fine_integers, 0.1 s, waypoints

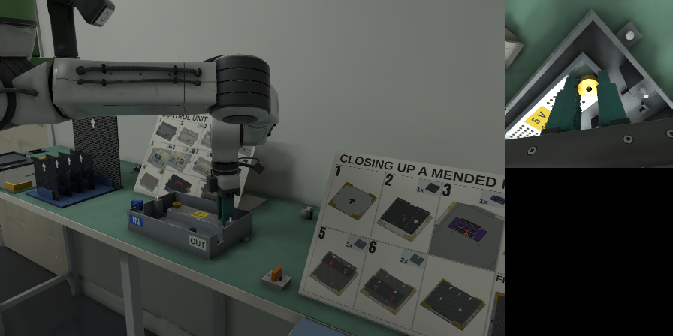R 768 134 48, 0 0 -100, -8 -100 0, 23. Base. Camera 409 -698 452, 45 85 -29, 89 -46 1
76844,13388,4771,-31388,1317,74,2250,0,0,0

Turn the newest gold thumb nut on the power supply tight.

76827,13379,4736,-31378,1421,91,3250,-14,44,0
